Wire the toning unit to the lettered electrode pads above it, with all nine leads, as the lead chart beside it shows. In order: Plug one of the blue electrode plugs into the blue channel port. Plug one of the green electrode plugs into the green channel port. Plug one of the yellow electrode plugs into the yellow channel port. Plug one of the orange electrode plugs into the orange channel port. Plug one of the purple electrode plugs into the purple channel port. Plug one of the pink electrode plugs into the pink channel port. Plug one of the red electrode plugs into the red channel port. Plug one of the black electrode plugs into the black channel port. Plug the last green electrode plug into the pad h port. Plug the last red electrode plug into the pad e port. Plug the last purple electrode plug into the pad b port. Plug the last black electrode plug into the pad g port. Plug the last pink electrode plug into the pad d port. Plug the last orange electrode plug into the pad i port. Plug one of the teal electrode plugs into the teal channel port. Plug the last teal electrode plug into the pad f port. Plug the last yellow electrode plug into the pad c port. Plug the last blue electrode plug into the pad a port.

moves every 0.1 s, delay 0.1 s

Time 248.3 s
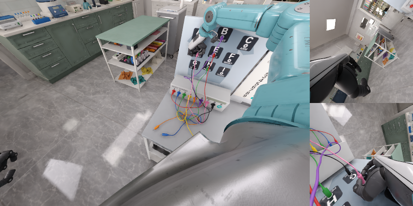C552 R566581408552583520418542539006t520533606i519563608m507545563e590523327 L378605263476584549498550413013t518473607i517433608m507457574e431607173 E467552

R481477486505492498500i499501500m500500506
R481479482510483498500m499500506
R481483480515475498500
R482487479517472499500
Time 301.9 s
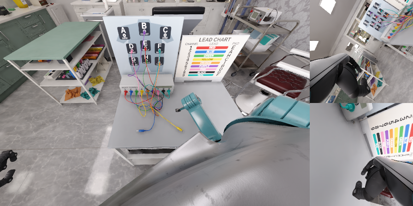C552 R570638345551585487526500597012t518528607i518567608m506544574e575611267 L378605263476584549498550413013t518473607i517433608m507457574e436607172 E467552

B530557454
B531558454
B531558454
B530557455
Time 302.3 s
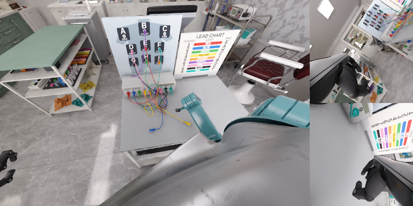C552 R570638345551585487526500597012t518528607i518567608m506544574e575611267 L378605263476584549498550413013t518473607i517433608m507457574e436607172 E467552

B528554457
B526550460
B523545464
B520539469
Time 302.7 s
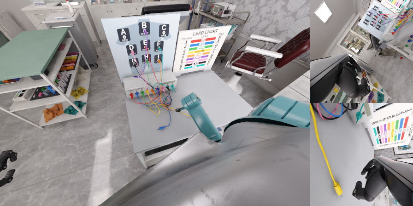C552 R570637345551585487526500597012t518528607i518567608m506544574e575611266 L378605263476584549498550413013t518473607i517433608m507457574e435607172 E467552

B517532474
B513525480
R501501500 B508517487
B503508494
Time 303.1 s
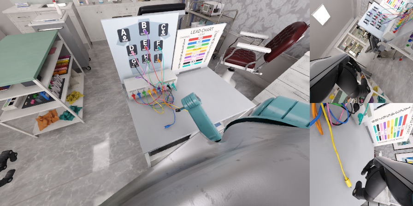C552 R570637345551585487526500597012t518528607i518567608m506544574e574611265 L379605263476584549498550413013t518473607i517433608m507457574e433607173 E467552

hold
hold
hold
hold
